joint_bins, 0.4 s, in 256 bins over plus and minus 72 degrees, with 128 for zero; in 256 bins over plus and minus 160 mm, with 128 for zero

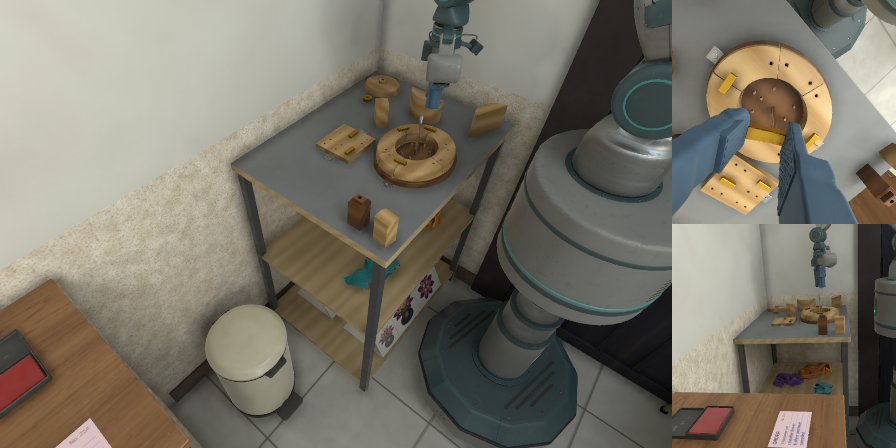R joints -9 22 126 11 35 -41, 428 92 175, -7 10 -99, -65 75 12, 32. Torso joints 251. Base. Camera -133 792 705, 54 -39 -75, -59 -81 0

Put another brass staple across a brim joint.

133 140 141 134 105 102 66 128 128 128 128
